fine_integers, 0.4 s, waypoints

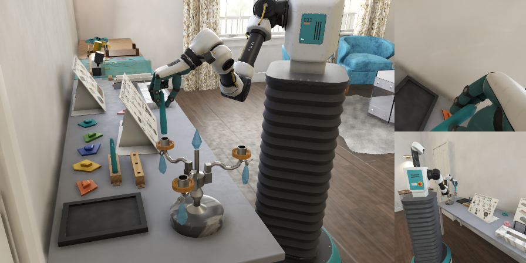R 548 -418 359, 14 -19 -97, 52 -82 23, 10, tips 15 33 124, 24 58 125, 6 57 126, -10 43 56, -22 42 51. Base. Camera 1474 -27 697, -88 -26 -40, -29 96 0
54782,-41826,35890,28029,8072,1175,977,1523,3278,12424,2373,5764,12537,568,5746,12552,-1037,4250,5595,-2193,4169,5099,0,0,0

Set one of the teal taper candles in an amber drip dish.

55151,-41410,35493,28011,8165,1256,0,1617,4649,12014,2254,5172,12338,550,5080,12281,-972,4218,5594,-2152,4174,5112,2,18,7
